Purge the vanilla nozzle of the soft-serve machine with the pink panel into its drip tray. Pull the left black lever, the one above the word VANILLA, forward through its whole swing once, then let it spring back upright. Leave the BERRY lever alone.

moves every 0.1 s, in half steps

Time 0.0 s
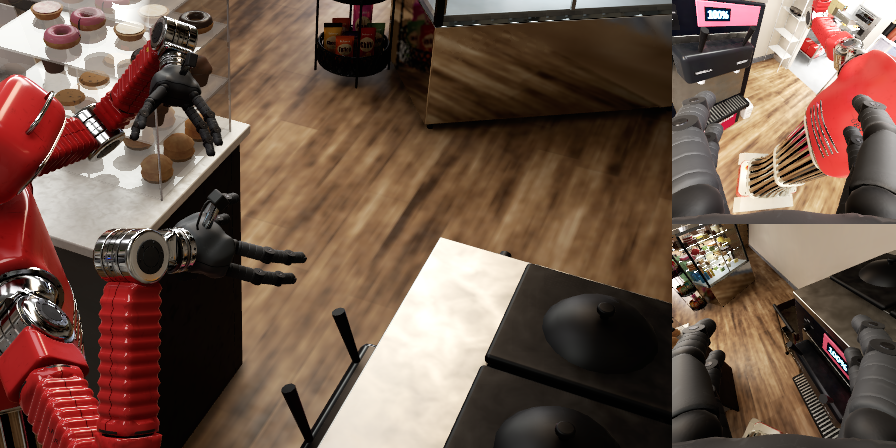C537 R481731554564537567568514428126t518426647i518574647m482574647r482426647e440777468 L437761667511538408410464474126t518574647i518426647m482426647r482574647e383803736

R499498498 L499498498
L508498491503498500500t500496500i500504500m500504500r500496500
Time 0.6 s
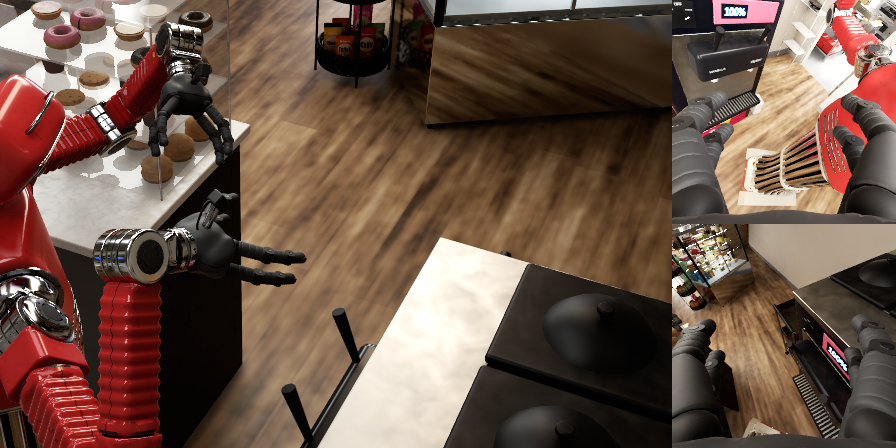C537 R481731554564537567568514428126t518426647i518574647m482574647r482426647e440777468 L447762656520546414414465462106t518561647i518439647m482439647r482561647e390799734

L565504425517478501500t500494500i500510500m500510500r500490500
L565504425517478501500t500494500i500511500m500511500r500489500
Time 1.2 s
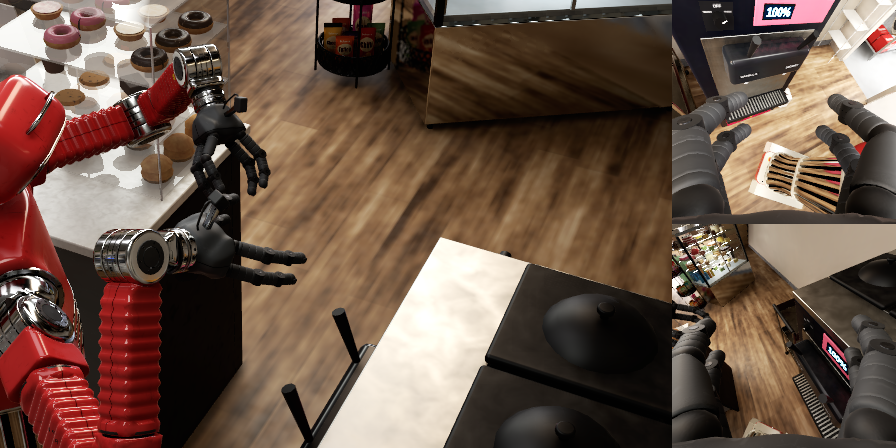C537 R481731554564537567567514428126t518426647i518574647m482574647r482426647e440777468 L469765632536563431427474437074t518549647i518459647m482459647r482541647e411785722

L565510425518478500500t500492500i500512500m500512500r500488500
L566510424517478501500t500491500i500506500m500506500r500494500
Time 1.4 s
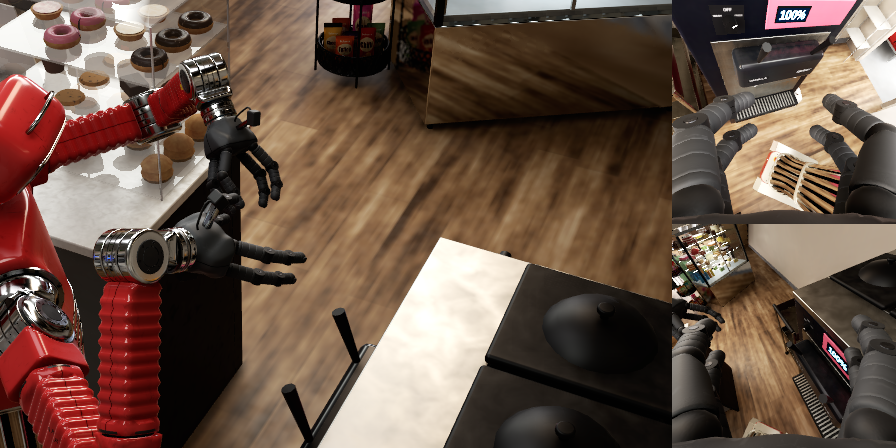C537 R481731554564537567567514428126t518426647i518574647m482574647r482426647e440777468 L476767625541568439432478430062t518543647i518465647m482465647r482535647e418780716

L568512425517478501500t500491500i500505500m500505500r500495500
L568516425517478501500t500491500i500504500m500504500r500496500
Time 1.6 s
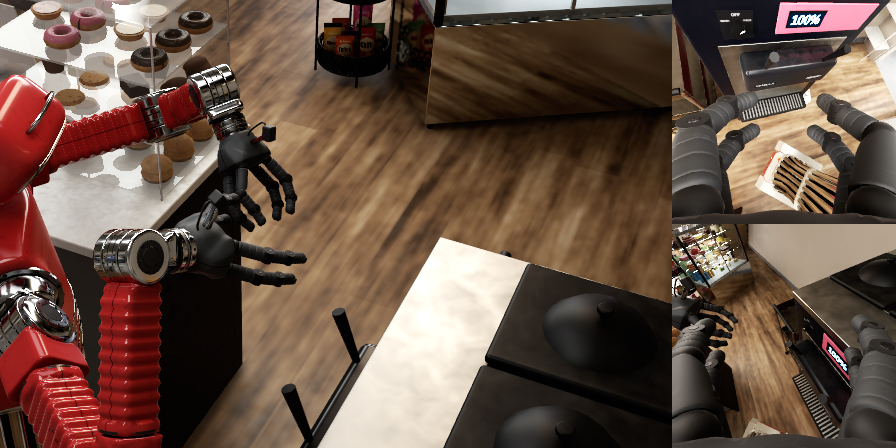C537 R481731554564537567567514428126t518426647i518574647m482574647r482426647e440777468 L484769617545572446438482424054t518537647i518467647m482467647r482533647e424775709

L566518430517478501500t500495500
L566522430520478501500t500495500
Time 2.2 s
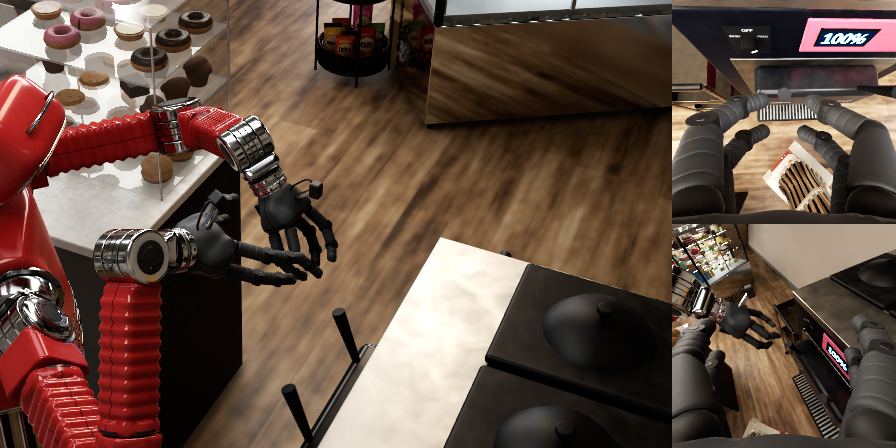C537 R481731554564537567567514428126t518426647i518574647m482574647r482426647e440777468 L504779597552581472457497410036t518528646i518476646m482476646r482524646e436763681

L530534474510486499500
L514520488t500501500
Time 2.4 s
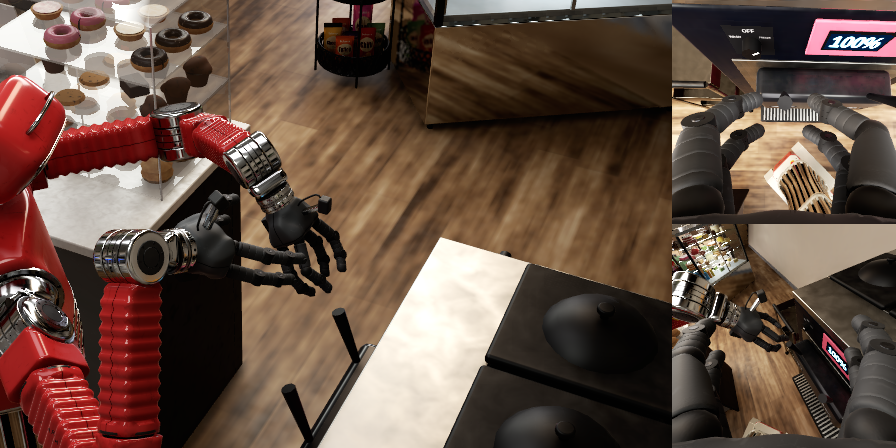C537 R481731554564537567567514428126t518426647i518574647m482574647r482426647e440777468 L507783595553582477461500408043t518530647i518471647m482471647r482529647e437763675

R497496503 L503508497503498500500
hold
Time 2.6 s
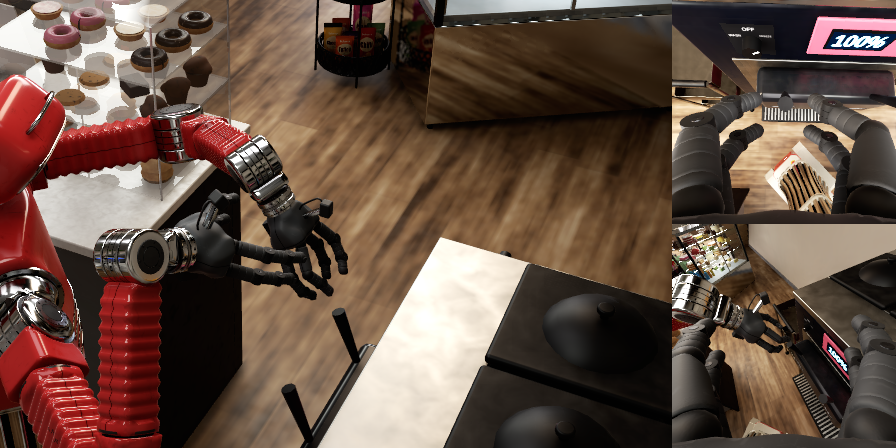C537 R481731554564537567568514428126t518426647i518574647m482574647r482426647e440777468 L507783595553582478461500408044t518530647i518470647m482470647r482530647e437763674

hold
hold
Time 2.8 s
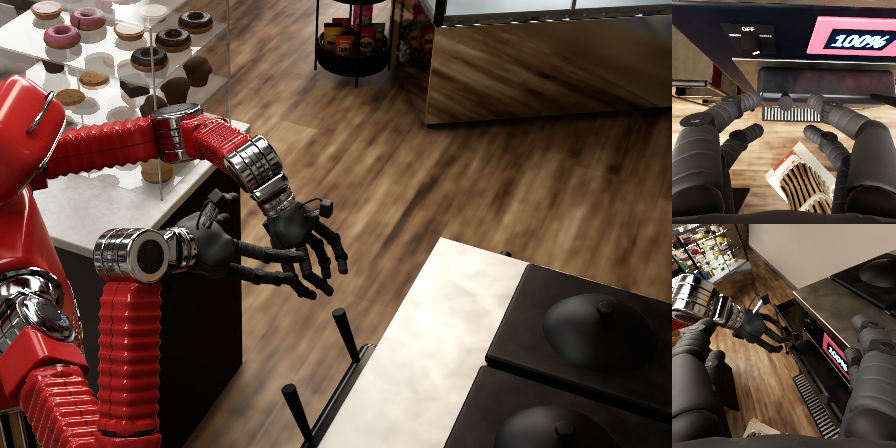C537 R481731554564537567568514428126t518426647i518574647m482574647r482426647e440777468 L507783595553582478461501408044t518530647i518470647m482470647r482530647e437763674

hold
hold
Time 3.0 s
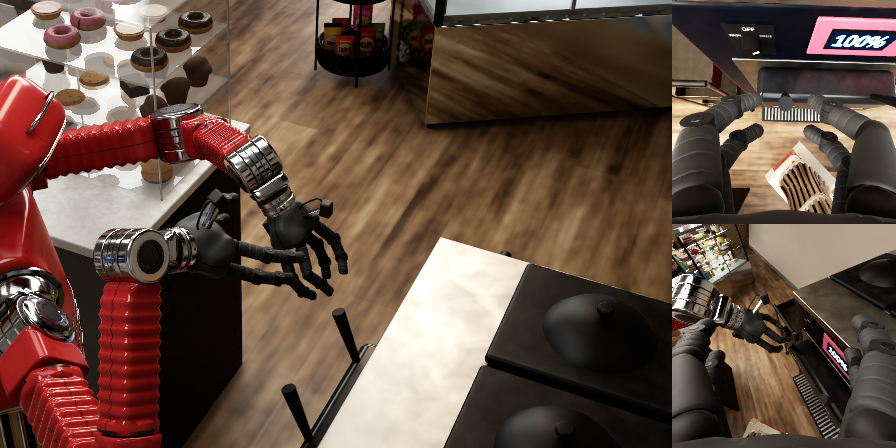C537 R481731554564537567568514428126t518426647i518574647m482574647r482426647e440777468 L507783595553582478461500408044t518530647i518470647m482470647r482530647e437763674

L499494498
hold
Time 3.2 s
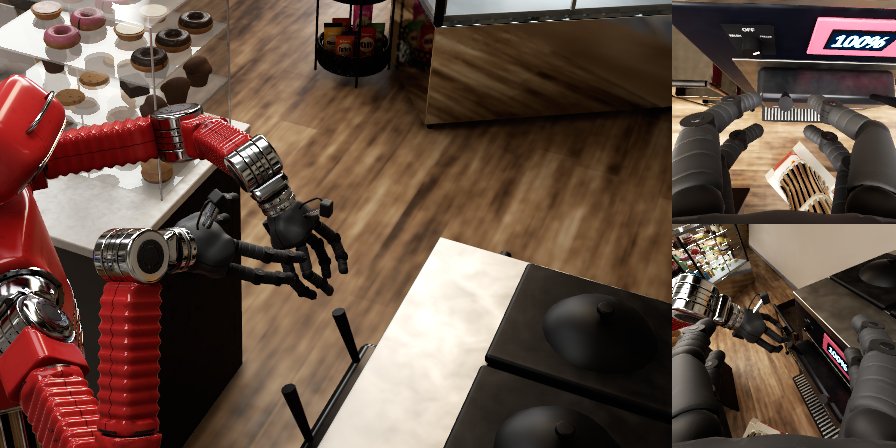C537 R481731554564537567568514428126t518426647i518574647m482574647r482426647e440777468 L507783595553582478461500408044t518530647i518470647m482470647r482530647e437763674

hold
L497498500
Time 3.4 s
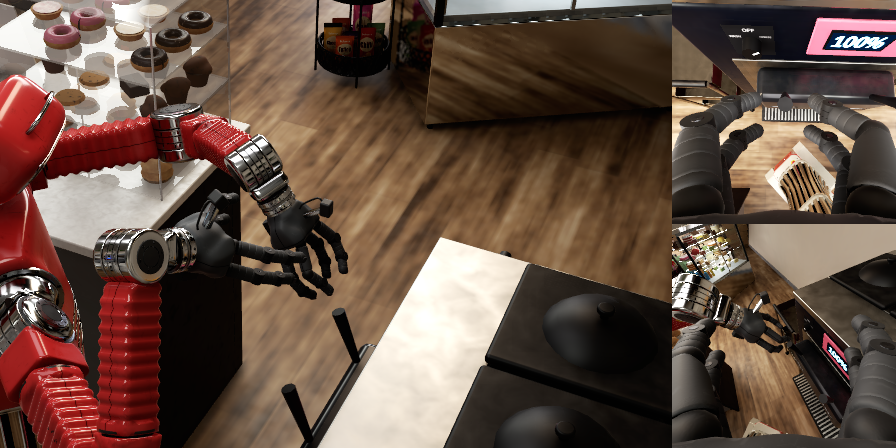C537 R481731554564537567568514428126t518426647i518574647m482574647r482426647e440777468 L507783594553582478461500408044t518530647i518470647m482470647r482530647e437763674

hold
L500502500t500498500i500503500m500503500r500497500
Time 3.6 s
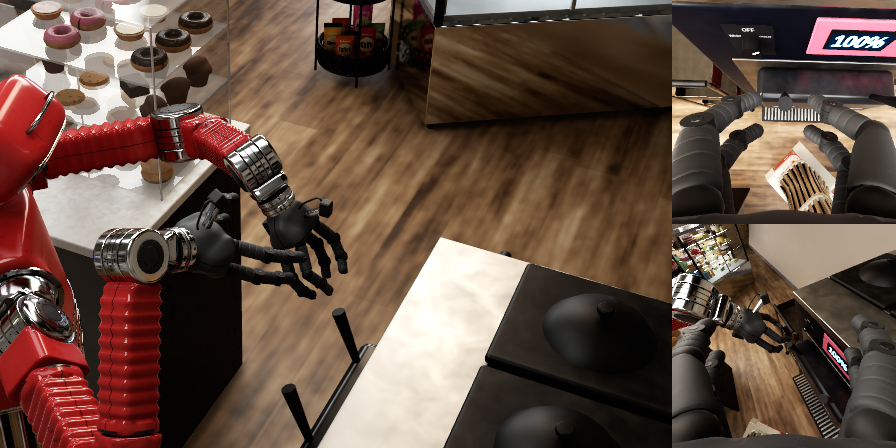C537 R481731554564537567568514428126t518426647i518574647m482574647r482426647e440777468 L507783594553582478461500408044t518530647i518470647m482470647r482530647e437763674

L505514496t500495500i500505500m500505500r500495500
L510528494i500505500m500505500r500495500
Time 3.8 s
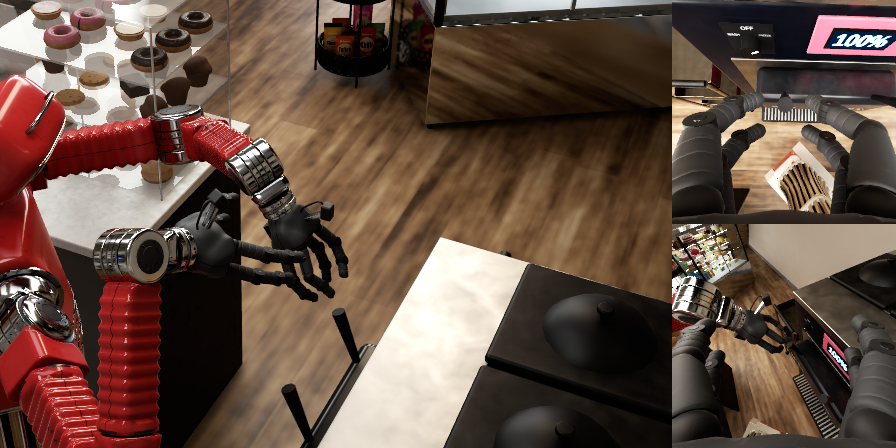C537 R481731554564537567568514428126t518426647i518574647m482574647r482426647e440777468 L508785594553582478461500408037t518527647i518474647m482474647r482526647e438764674

L515536493t500495500i500505500m500505500r500495500
L516542491t500495500i500505500m500505500r500495500
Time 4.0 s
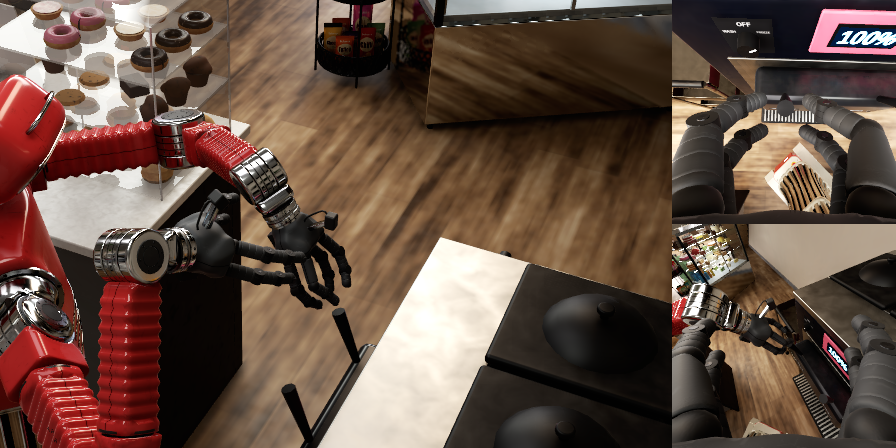C537 R481731554564537567568514428126t518426647i518574647m482574647r482426647e440777468 L510790593553582478461500408032t518524647i518476647m482476647r482524647e438766673

L518544490t500495500i500505500m500505500r500495500e503536492
L516544491t500495500i500505500m500505500r500495500e504534489
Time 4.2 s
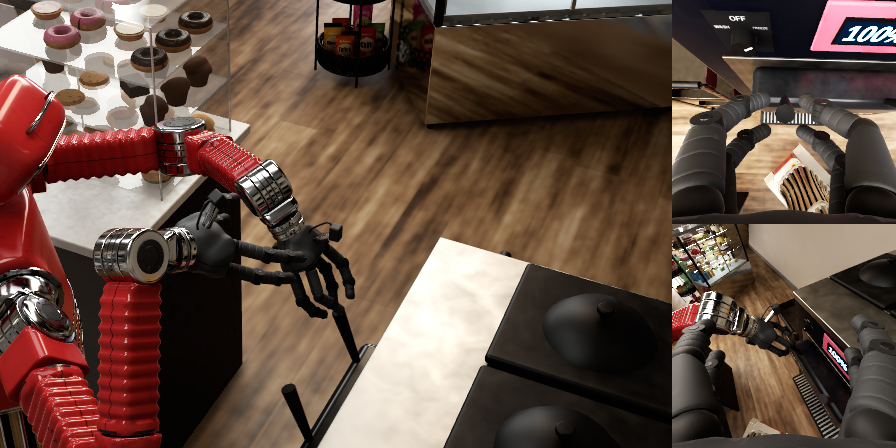C537 R481731554564537567568514428126t518426647i518574647m482574647r482426647e440777468 L512795592553582478461500408025t518521647i518479647m482479647r482521647e438769672

L515542493t500495500i500505500m500505500r500495500
L513538494t500495500i500505500m500505500r500495500
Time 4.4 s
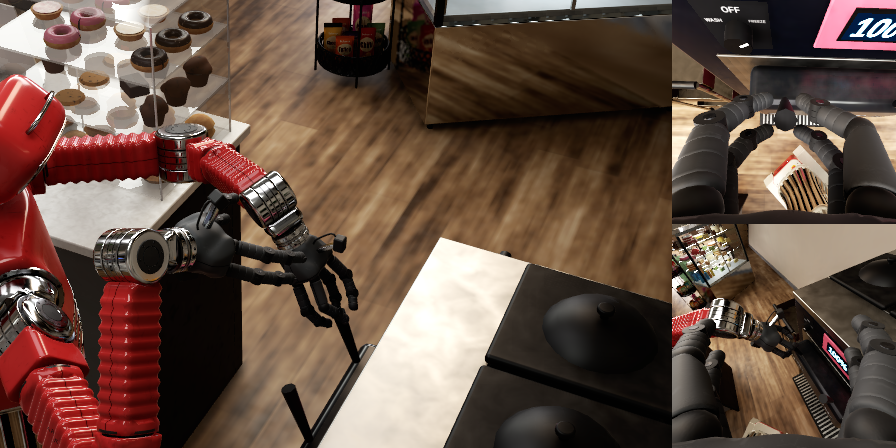C537 R481731554564537567568514428126t518426647i518574647m482574647r482426647e440777468 L514799592553582478461500408019t518517647i518482647m482482647r482518647e439772671

L509528495t500495500i500505500m500505500r500495500
L506518495t500495500i500505500m500505500r500495500
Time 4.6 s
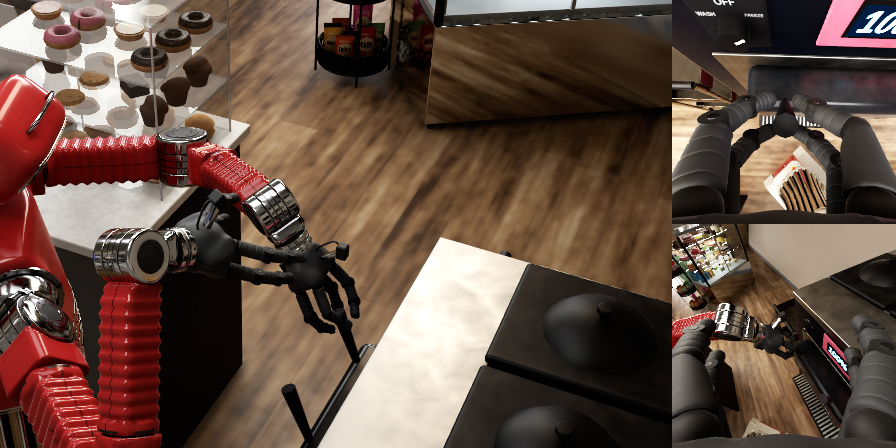C537 R481731554564537567568514428126t518426647i518574647m482574647r482426647e440777468 L515802591553582478461500408013t518514647i518485647m482485647r482515647e439774670

L503508497t500495500i500506500m500506500r500494500
Lt500495500i500506500m500506500r500494500
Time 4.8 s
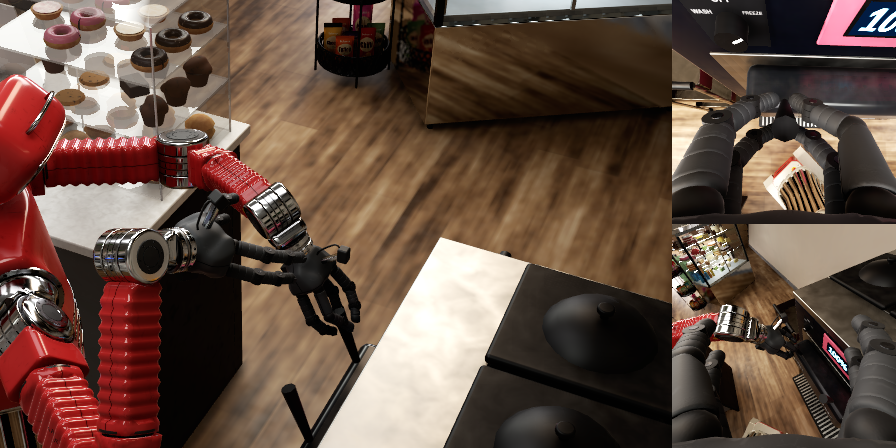C537 R481731554564537567568514428126t518426647i518574647m482574647r482426647e440777468 L515803591553582478461501408006t518511647i518489647m482489647r482511647e439774670

Lt500495500i500506500m500506500r500494500
Lt500495500i500506500m500506500r500494500
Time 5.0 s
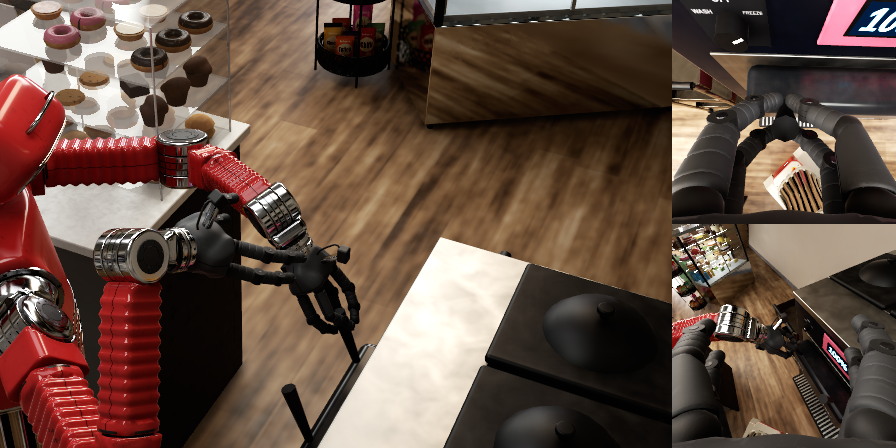C537 R481731554564537567568514428126t518426647i518574647m482574647r482426647e440777468 L515803591553582478461500408000t518508647i518492647m482492647r482508647e439774670

L496498501499500498500t500497500i500503499m500503499r500497499
L490500504499500496500t500491496i500514493m500514493r500486493
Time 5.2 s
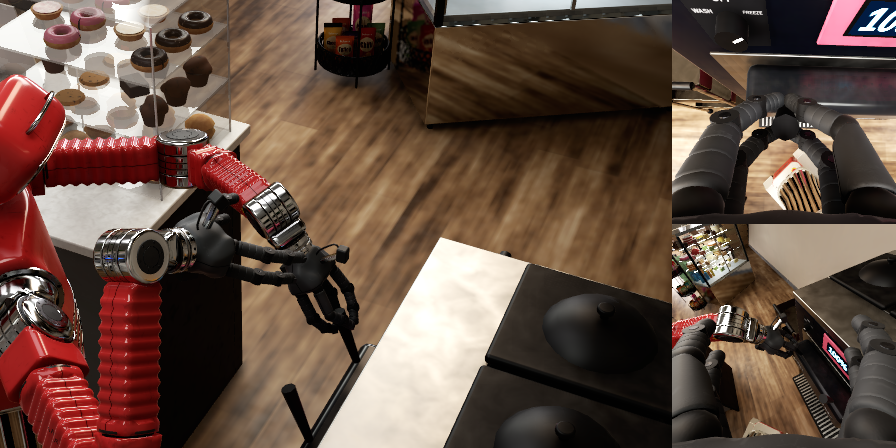C537 R481731554564537567568514428126t518426647i518574647m482574647r482426647e440777468 L515803591554581478461500408000t518507647i518493647m482493647r482507647e439775670

L484506506496500493500t500480489i500529482m500529482r500471482
L477512510495500488500t500478487i500531480m500531480r500469480
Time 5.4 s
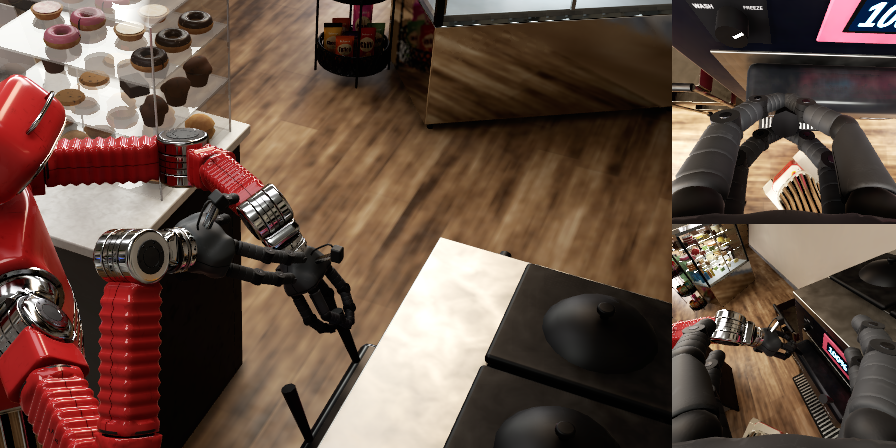C537 R481731554564537567568514428126t518426647i518574647m482574647r482426647e440777468 L513804592556579476461500408000t519505646i518495646m482495646r482505646e438776673

L469518513494500487500t500478486i500532479m500532479r500468479
L466524513494500484500t500481489i500528483m500528483r500472483
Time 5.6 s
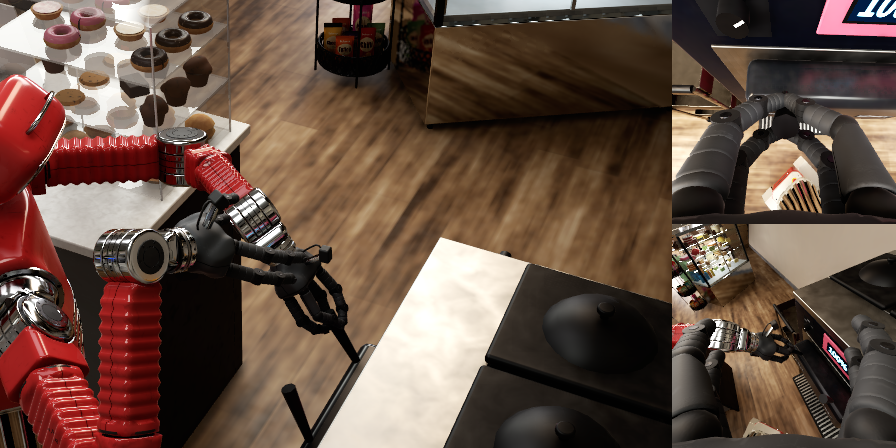C537 R481731554564537567568514428126t518426647i518574647m482574647r482426647e440777468 L510806593561575475461500408000t519505646i518495646m482495646r482505646e437779678

L471530512494500484500t500478487i500532479m500532479r500468479
L474534512493500485500t500476484i500535475m500535475r500465475
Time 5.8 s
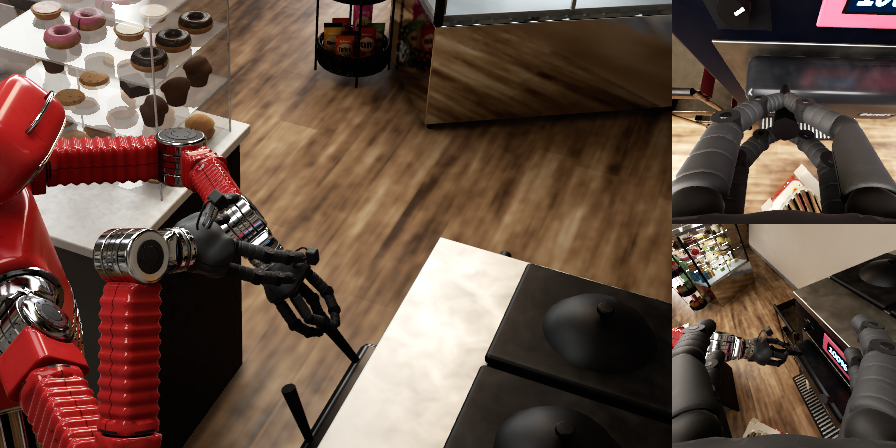C537 R481731554564537567568514428126t518426647i518574647m482574647r482426647e440777468 L507809594566570473461501408000t519505646i518495646m482495646r482505646e436782683

L477536510493500485500t499473482i500539471m500539471r500461471
L481538509494500487500t499470480i500541467m500541467r500459467
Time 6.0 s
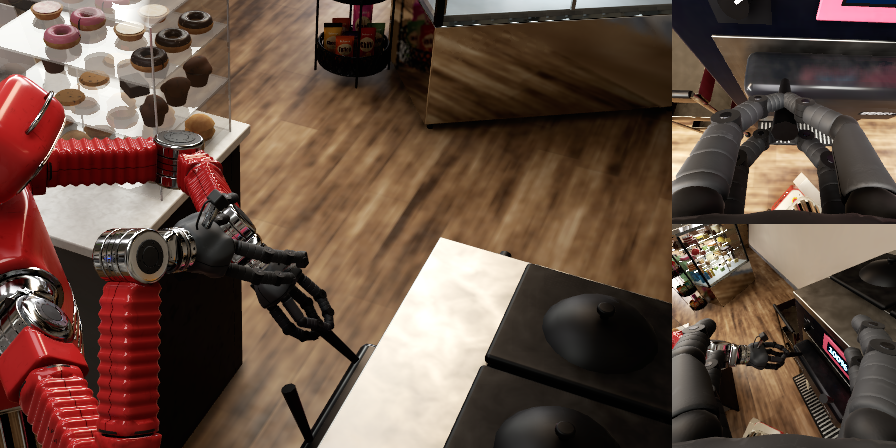C537 R481731554564537567568514428126t518426647i518574647m482574647r482426647e440777468 L505812595570565471461500408000t519504645i518495646m482495646r482505646e434786687

L484538506495500488500t499471480
L490532504498500491500
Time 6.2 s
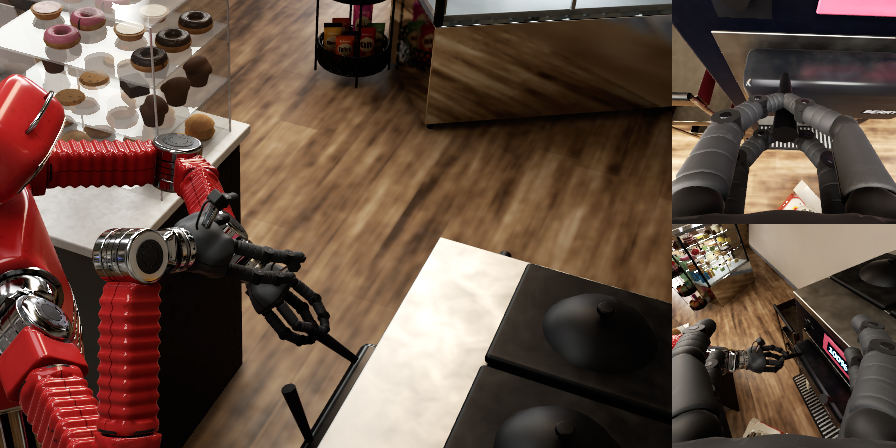C537 R481731554564537567568514428126t518426647i518574647m482574647r482426647e440777468 L504815596573561469461500408000t519504645i518495646m482495646r482505646e433790689

L493526501499500496500r500459467
hold
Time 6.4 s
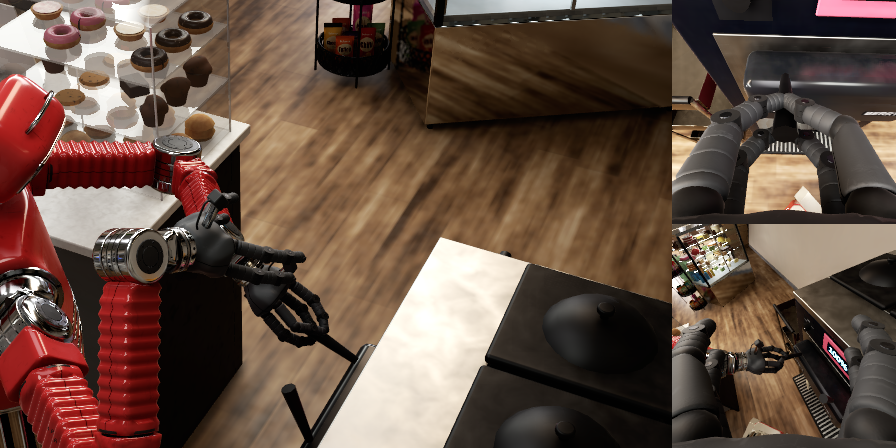C537 R481731554564537567568514428126t518426647i518574647m482574647r482426647e440777468 L504815596575558469461500408000t519504645i518495646m482495646r482505646e432792690

L496520501501500504500
hold
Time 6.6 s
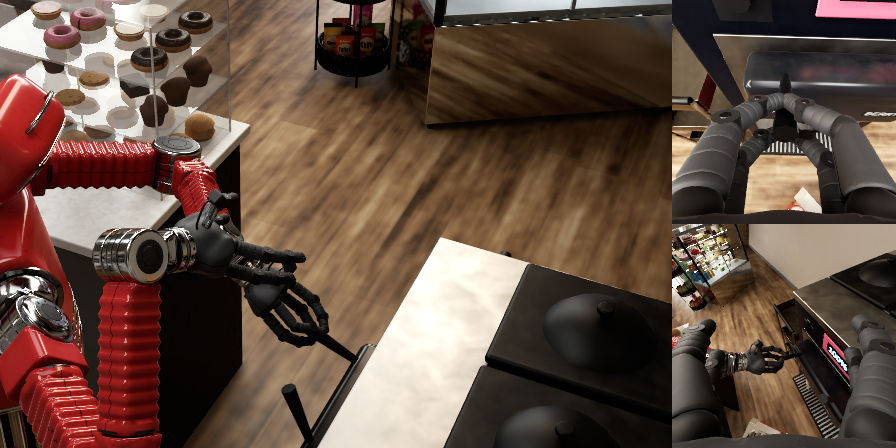C537 R481731554564537567568514428126t518426647i518574647m482574647r482426647e440777468 L504815596575558468461500408000t519504645i518495646m482495646r482504646e432792691

hold
L497516500t500472481i500540469m500540469r500460469
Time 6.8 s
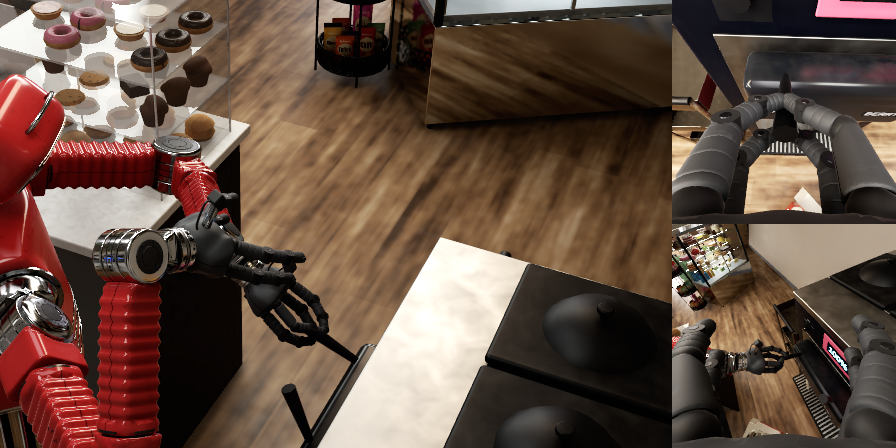C537 R481731554564537567568514428126t518426647i518574647m482574647r482426647e440777468 L504815596575558468461500408000t519504645i518495646m482495646r482504646e432792691

L497512500502500509500t500487490i500524483m500524483r500476483
L499510498504500510500t500514500i500491499m500491499r500509499
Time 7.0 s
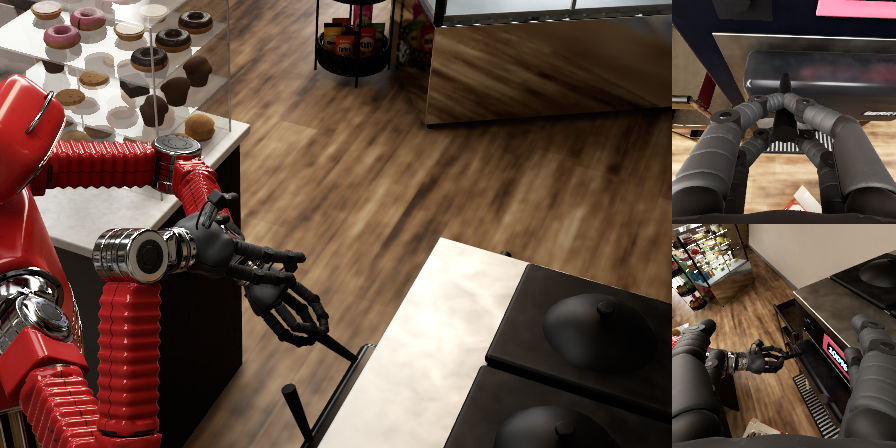C537 R481731554564537567568514428126t518426647i518574647m482574647r482426647e440777468 L504815596574560469461500408000t519506645i518495645m482495645r482505645e432792690

L499506498t499530502i500469501m500469501r500531501
L499502498502500506500i500465503m500468502r500532502
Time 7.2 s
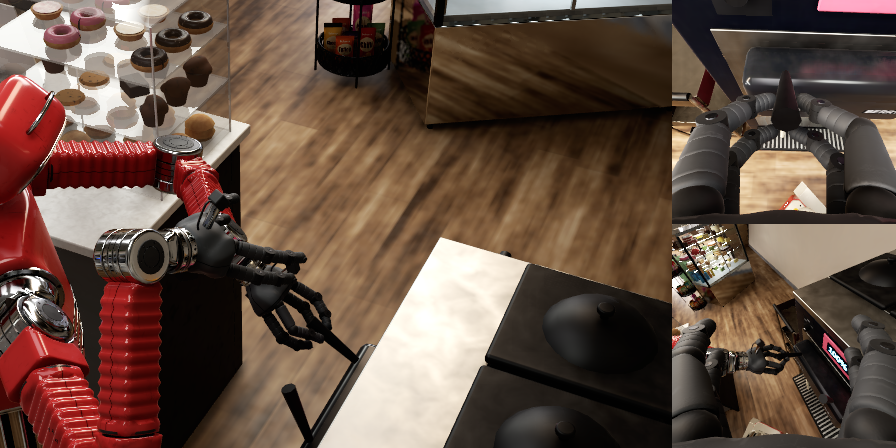C537 R481731554564537567568514428126t518426647i518574647m482574647r482426647e440777468 L504816596572562469461500408031t518525647i518478646m482479646r482521646e432791690

L499496498502500506500t500522501i500469501
L491488502502500506500t500509500i500488500r500511500
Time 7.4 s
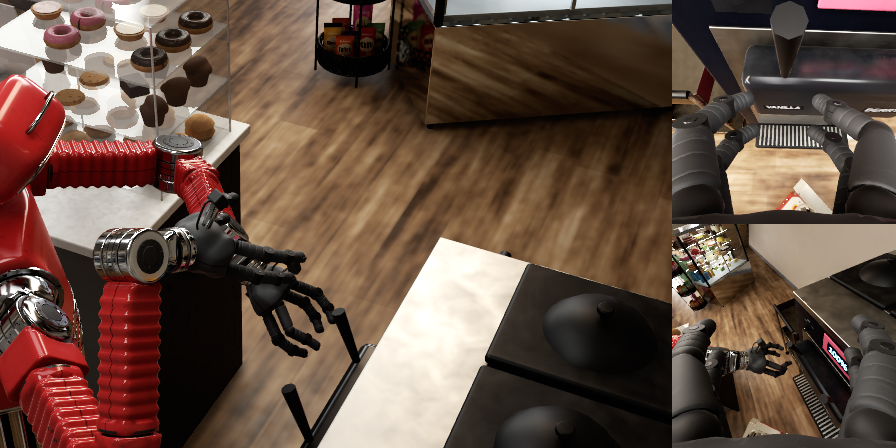C537 R481731554564537567568514428126t518426647i518574647m482574647r482426647e440777468 L503815596571564470461500408061t518537647i518460647m482465647r482535647e433791689

L480486507504500507500i500498500m500496500
L468476515505500509500i500503500
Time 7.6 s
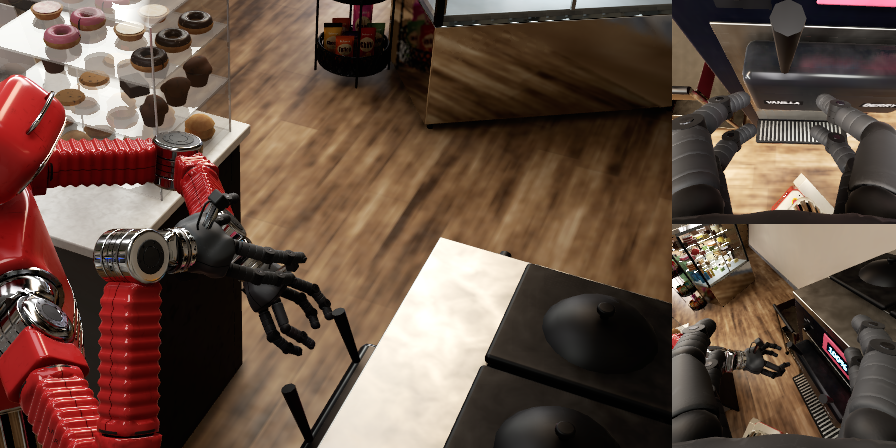C537 R481731554564537567568514428126t518426647i518574647m482574647r482426647e440777468 L501814597569566471461500408063t518539647i518460647m482463647r482538647e433789690

L456466520506500513500
L449460520507500518500t500499500
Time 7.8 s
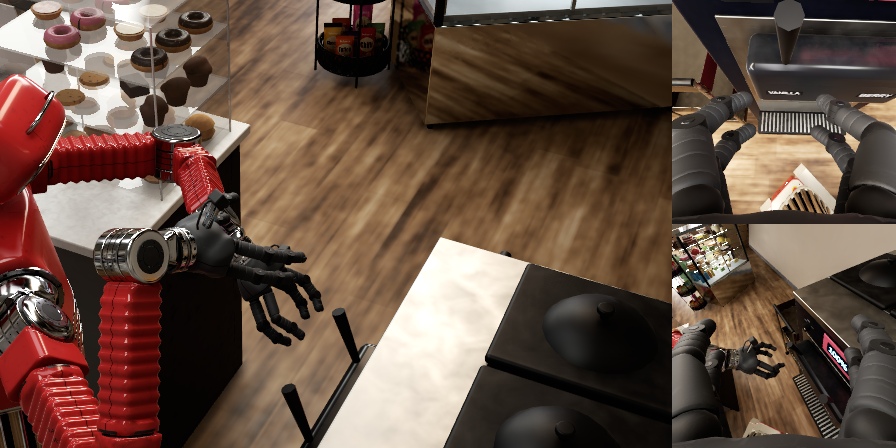C537 R481731554564537567568514428126t518426647i518574647m482574647r482426647e440777468 L496810599566570472461500408061t518539647i518461647m482462647r482538647e432786692

L449456520507500518500
L452450518507500518500
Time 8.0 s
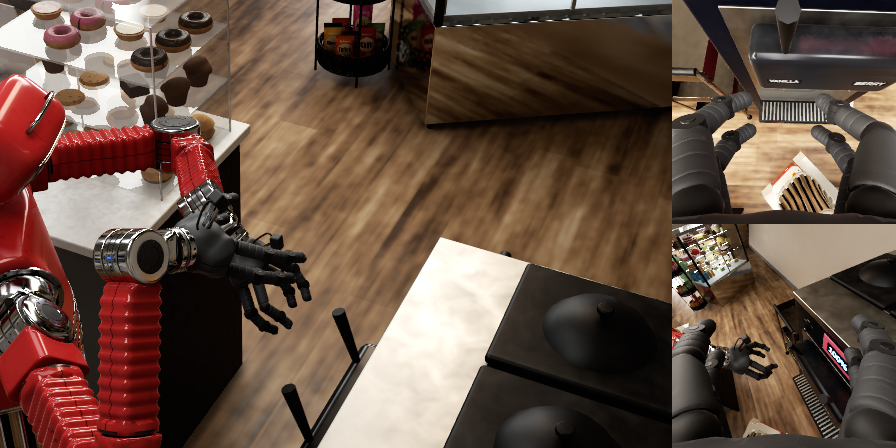C537 R481731554564537567568514428126t518426647i518574647m482574647r482426647e440777468 L490806601561575474461500408060t518538647i518461647m482462647r482538647e432782693

L455450518509500519500
L464454513507500515500
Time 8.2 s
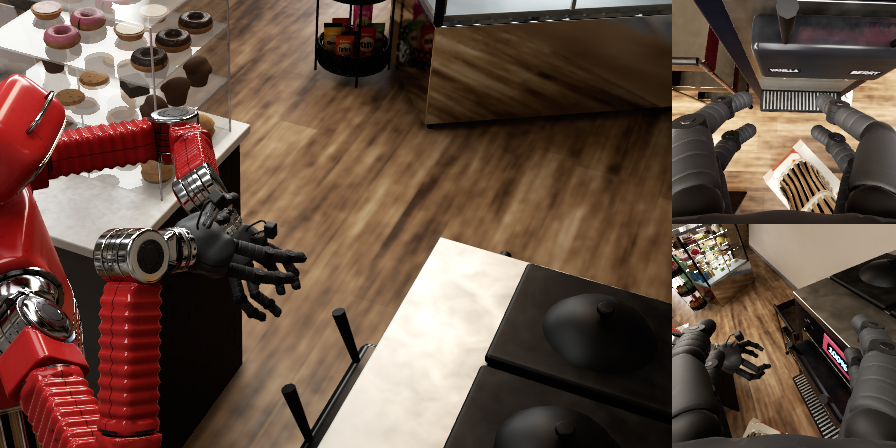C537 R481731554564537567568514428126t518426647i518574647m482574647r482426647e440777468 L486801603556579476461500408060t518538647i518462647m482462647r482538647e432777694

L477466510505500512500
L487482506
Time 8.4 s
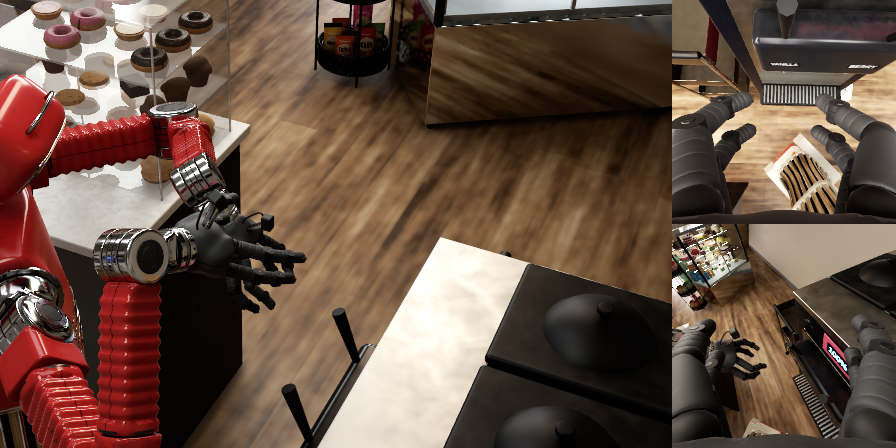C537 R481731554564537567568514428126t518426647i518574647m482574647r482426647e440777468 L483798604553582477461500408060t518538647i518462647m482462647r482538647e432774694

hold
L499498498
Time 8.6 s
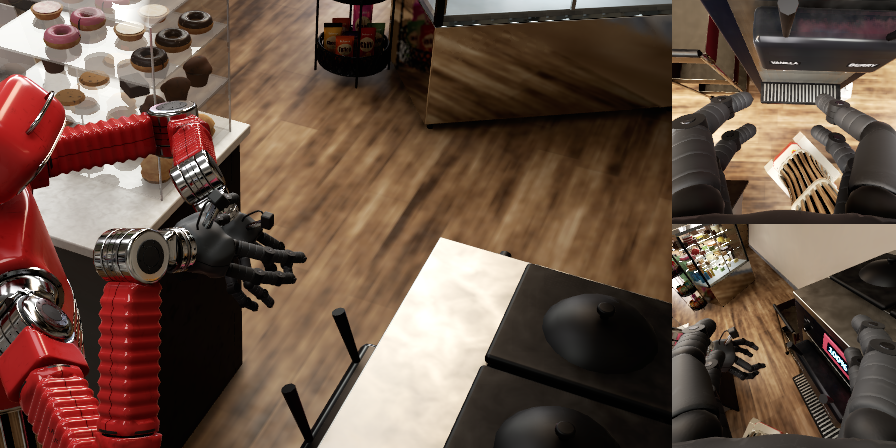C537 R481731554564537567568514428126t518426647i518574647m482574647r482426647e440777468 L483798605553582477461500408060t518538647i518462647m482462647r482538647e432773694

hold
L499498498
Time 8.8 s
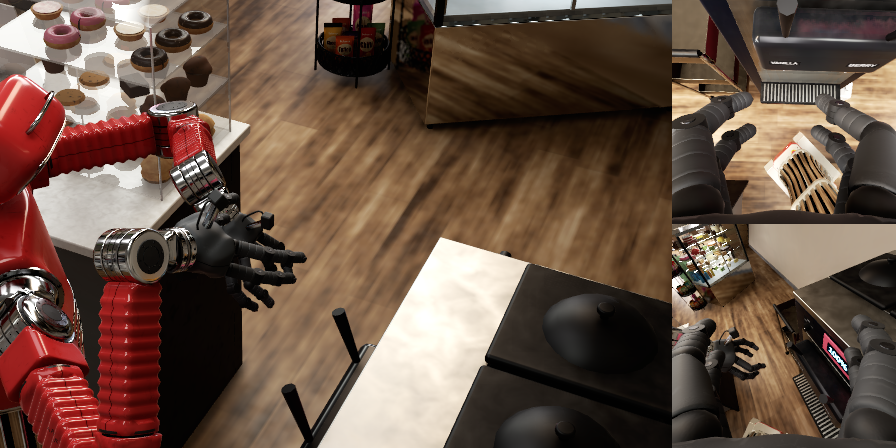C537 R481731554564537567568514428126t518426647i518574647m482574647r482426647e440777468 L483798604553582478461500408060t518538647i518462647m482462647r482538647e432773693

hold
hold
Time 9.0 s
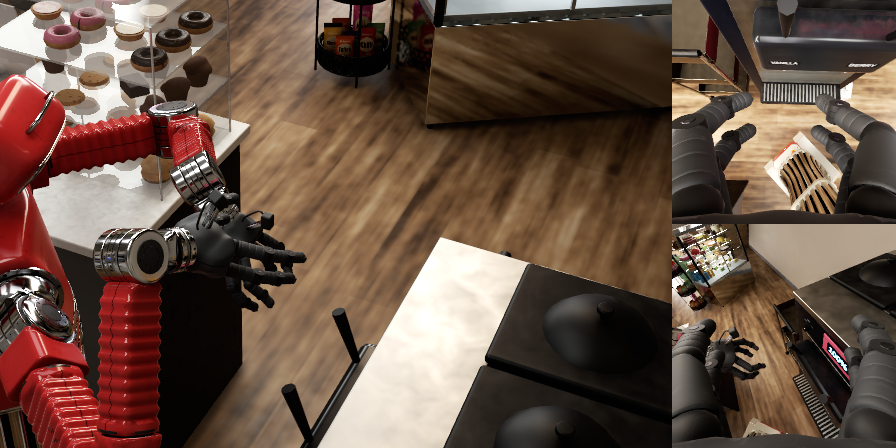C537 R481731554564537567568514428126t518426647i518574647m482574647r482426647e440777468 L483798604553582478461500408060t518538647i518462647m482462647r482538647e432773694

hold
hold
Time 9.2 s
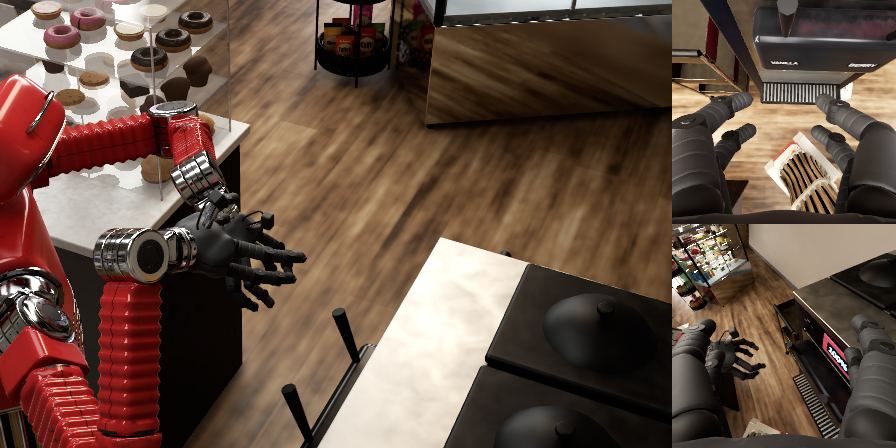C537 R481731554564537567568514428126t518426647i518574647m482574647r482426647e440777468 L483798604553582478461500408060t518538647i518462647m482462647r482538647e432773694

hold
hold
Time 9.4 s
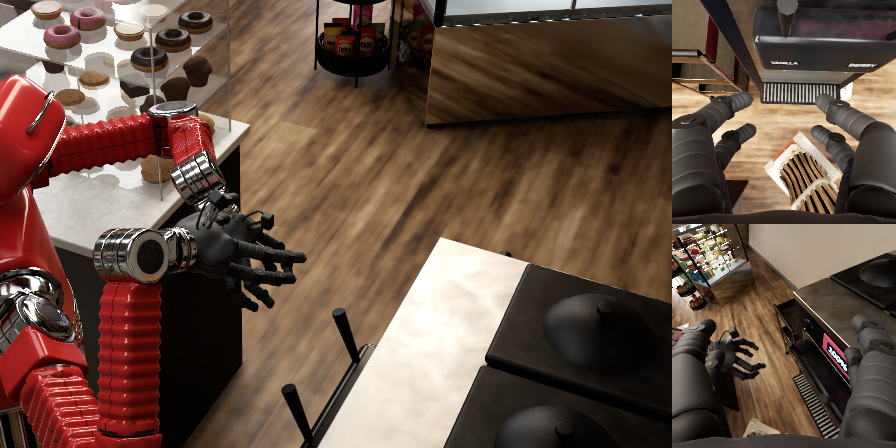C537 R481731554564537567568514428126t518426647i518574647m482574647r482426647e440777468 L483798604553582478461500408060t518538647i518462647m482462647r482538647e432773694

hold
hold
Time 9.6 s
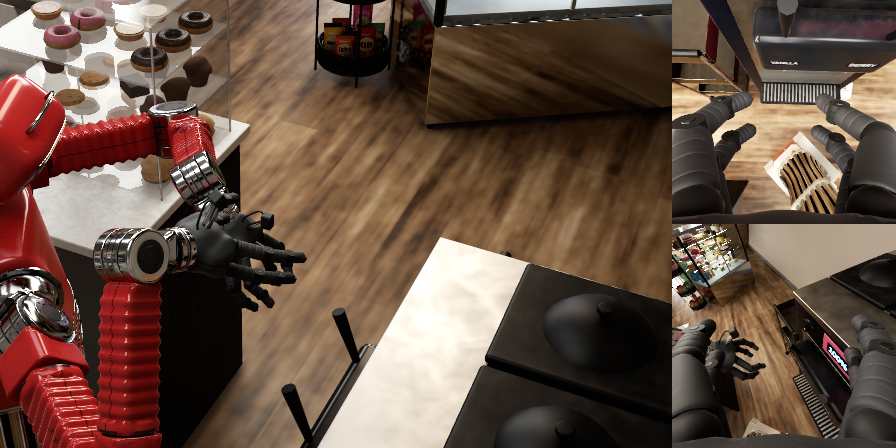C537 R481731554564537567568514428126t518426647i518574647m482574647r482426647e440777468 L483798604553582478461500408060t518538647i518462647m482462647r482538647e432773694

hold
hold
